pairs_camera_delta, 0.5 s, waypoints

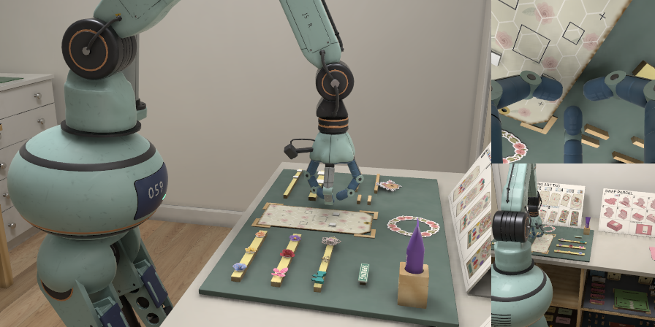R 179 77 1118, 3 95 30, 28 -29 91, 22, tips 0 -19 132, 17 10 132, -16 9 132. Base. Camera 446, -2 -95 -30

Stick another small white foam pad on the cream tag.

position x=-51 y=-59 z=+152 rotation rx=+0.0 ry=-0.1 rz=+0.1 grip=+1 thumb thumb_x=+0 thumb_y=+0 thumb_z=+0 index index_x=+0 index_y=+0 index_z=+0 middle middle_x=+0 middle_y=+0 middle_z=+0 | base forward=+0 left=+0 turn_left=+0.0
